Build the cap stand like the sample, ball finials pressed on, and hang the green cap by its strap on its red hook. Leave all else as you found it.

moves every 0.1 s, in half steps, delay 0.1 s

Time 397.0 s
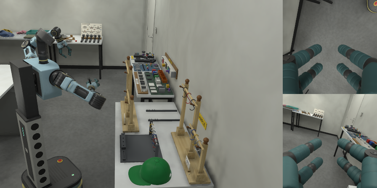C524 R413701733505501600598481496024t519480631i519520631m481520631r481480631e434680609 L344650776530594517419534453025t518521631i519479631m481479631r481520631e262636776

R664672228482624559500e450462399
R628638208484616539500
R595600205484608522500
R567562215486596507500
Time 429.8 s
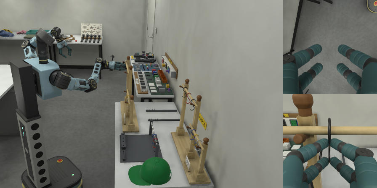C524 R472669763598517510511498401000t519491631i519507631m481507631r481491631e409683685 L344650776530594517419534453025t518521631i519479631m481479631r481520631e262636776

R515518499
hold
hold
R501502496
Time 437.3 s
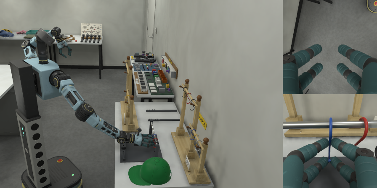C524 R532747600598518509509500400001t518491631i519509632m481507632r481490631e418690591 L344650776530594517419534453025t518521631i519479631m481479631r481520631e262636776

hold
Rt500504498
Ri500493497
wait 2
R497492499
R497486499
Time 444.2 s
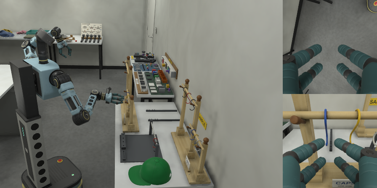C524 R469715691597520511511500401014t519484631i519515631m481515631r481485631e407711610 L344650776530594517419534453025t518521631i519479631m481479631r481520631e262636776

R470548383509500514500
R497558376506500511500
R521562376504502507500
R536562378502502506500e509402415
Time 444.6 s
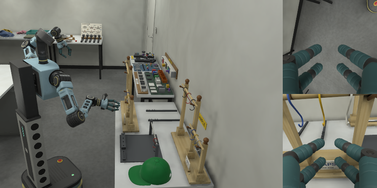C524 R465723673596526513512505401015t519484631i519515631m481516631r481485631e403703592 L344650776530594517419535453025t518521631i519479631m481479631r481520631e262636776

R549558379e514400432
R556556381e517404445
R563550381499502498500e514418459
R567548382e511432471
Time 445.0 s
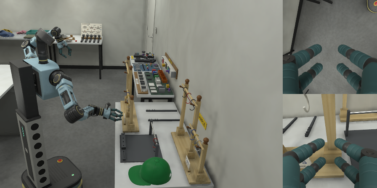C524 R473733653595528513511506401015t519484631i519515631m481516631r481485631e405687579 L344650776530594517419534453025t518521631i519479631m481479631r481520631e262636776

R571542380499502496500e507444478
R573538382e501460485
R577534380499504496500e498472488
R579530380498504494500e497484492
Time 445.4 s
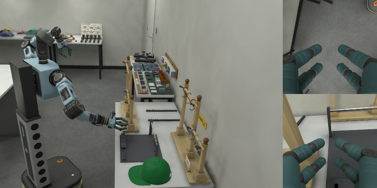C524 R484740634596526512511506401015t519484631i519515631m481516631r481485631e406677575 L344650776530594517419534453025t518521631i519479631m481479631r481520631e262636776

R582524381e501492497
R584520382496502493500e505498502
R584516382496502493500e511502507
R586512381496502493500
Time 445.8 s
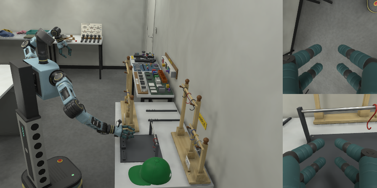C524 R498744615597523511510504401015t519484631i519515631m481516631r481485631e406675574 L344650776530594517419534453025t518521631i519479631m481479631r481520631e262636776

R586508381496504493500
R589504385496504493500
R592502399496504493500
R597502420
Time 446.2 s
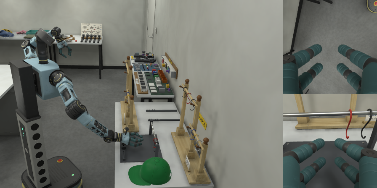C524 R512745596598519510510502401015t519484631i519515631m481516631r481485631e408678576 L344650776530594517419534453025t518521631i519479631m481479631r481520631e262636776

R593506451
R587510476
R572510494
R556508502
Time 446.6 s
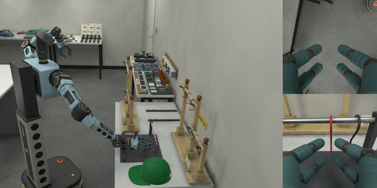C524 R527747588598517510510501400015t519484631i519515631m481516631r481485631e414687585 L345650776530594517419534453025t518521631i519479631m481479631r481520631e262636776

R535502503
R517498500500502500500
hold
hold
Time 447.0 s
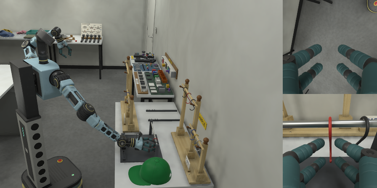C524 R533748589598517509509501400015t519484631i519515631m481516631r481485631e419691594 L345650776530594517419534453025t518521631i519479631m481479631r481520631e262636776

hold
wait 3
R496496501
hold
hold
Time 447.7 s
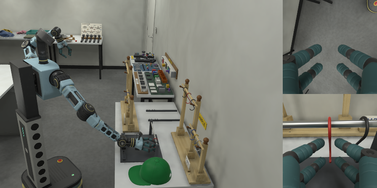C524 R533748589598517509509501400015t519484631i519515631m481516631r481485631e419691595 L344650776530594517419534453025t518521631i519479631m481479631r481520631e262636776

hold
hold
R497496499t500504500i500495500m500494500r500505500
R495496498
Rt500504500i500495500m500494500
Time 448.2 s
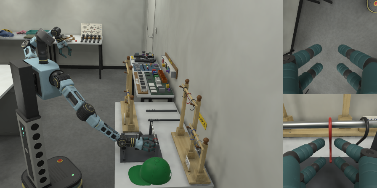C524 R533747589598517509509501400011t519486631i519514631m481514631r481487631e419691594 L345650776530594517419534453025t518521631i519479631m481479631r481520631e262636776

Rt500505500i500495500m500494500r500505500
R498496501i500495500m500494500r500505500
Rt500505500i500495500m500494500r500505500
Rt500501500i500499500m500497499r500501500
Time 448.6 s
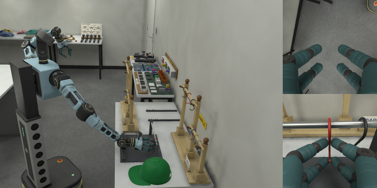C524 R533747588598517509509501400002t519491631i519509631m481508632r481491632e419691593 L344650776530594517419534453025t518521631i519479631m481479631r481520631e262636776

Rt500503498i500494497m500493496r500506497
Rt500505497i500491495m500490494r500509495
Rm500491496
Ri500493497
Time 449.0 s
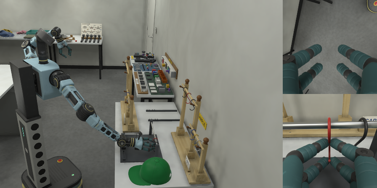C524 R533747588598517509509501400000t519491631i519507631m481507631r481491631e419691593 L344650776530594517419534453025t518521631i519479631m481479631r481520631e262636776

hold
hold
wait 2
R497492499
R495486498
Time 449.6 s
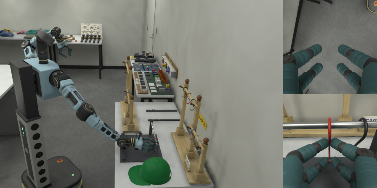C524 R533747588598517509509501400000t519492630i519508631m481507631r481492631e419691593 L344650776530594517419534453025t518521631i519479631m481479631r481520631e262636776

R489480498
R483476500
R474476498
R466478499
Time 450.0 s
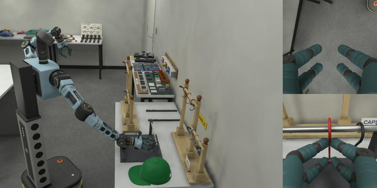C524 R532745588598517509509501400000t519492630i519508631m481507631r481492631e417688590 L345650776530594517419534453025t518521631i519479631m481479631r481520631e262636776

R448482503e477458451
R430490511499500498500e472452450
R411498535499502496500
R398502560501502496500
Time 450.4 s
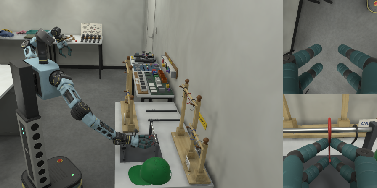C524 R524742588598517508508500400000t519492630i519508631m481507631r481492631e413682582 L345650776530594517419534453025t518521631i519479631m481479631r481520631e262636776

R395498583501504496500e460480465
R395492595501504496500e463488473
R400484604501502496500e468494479
R404480609501502496500e473506488
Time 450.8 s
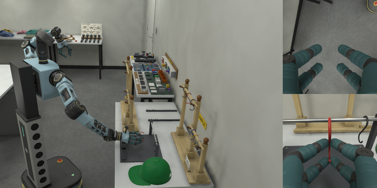C524 R508742600599515506506500400000t519492630i519508631m481507631r481492631e407677575 L344650776530594517419534453025t518521631i519479631m481479631r481520631e262636776

R411474611e479512495
R416472613501502496500e483520500
R420468617501500496500e487528506
R425464619e491536511
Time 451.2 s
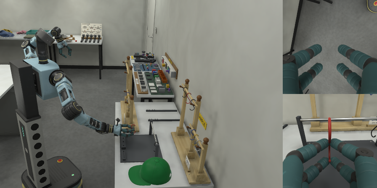C524 R493739618599514505505500400000t519492630i519508631m481507631r481492631e403678574 L344650776530594517419534453025t518521631i519479631m481479631r481520631e262636776

R427460620e493544517
R432456621501500497500e494554525
R434454620501500497500e493564534
R437452623e492572545
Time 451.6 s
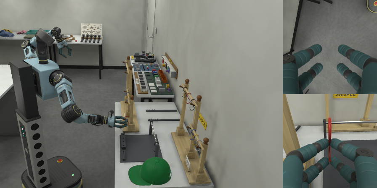C524 R481733638599513504504500400000t519492630i519508631m481507631r481492631e401685576 L344650776530594517419534453025t518521631i519479631m481479631r481520631e262636776

R441450624
R444446625
R446444625
R448440626
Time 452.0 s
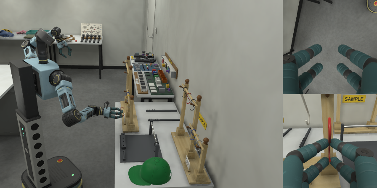C524 R472726658599513503503500400000t519492630i519508631m481507631r481492631e399698585 L344650776530594517419534453025t518521631i519479631m481479631r481520631e262636776

R453438626
R456434625e503568613
R458430624499496498500e508558622
R463428625e509548630
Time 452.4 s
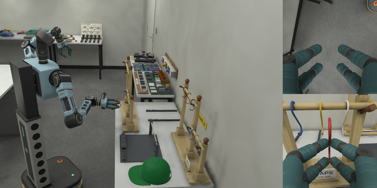C524 R464717678599513503503500400000t519492630i519508631m481507631r481492631e398711601 L344650776530594517419534453025t518521631i519479631m481479631r481520631e262636776

R466424624500496500500t500503499m500491496r500508497e509536637
R470420622
R476416620502496499500
R481414617500494500500
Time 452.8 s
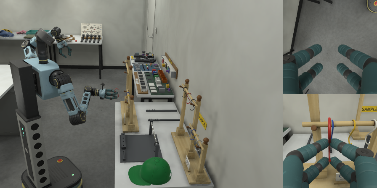C524 R458705698599514504504499400000t519491631i519508631m481507631r481491631e399718623 L344650776530594517419534453025t518521631i519479631m481479631r481520631e262636776

R487408615501494502500
R494404610
R502398605501494502500e520456631
R513392599501494502500e525444622
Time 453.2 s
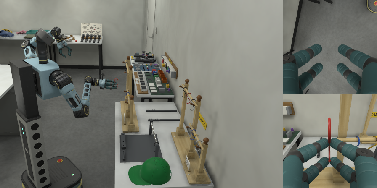C524 R456691718599515506506499400000t519491631i519507631m481507631r481491631e401717646 L344650776530594517419534453025t518521631i519479631m481479631r481520631e262636776

R523390591501494502500e526434614
R532392582501494502500e524430602
R540414562e524438574
R547442539
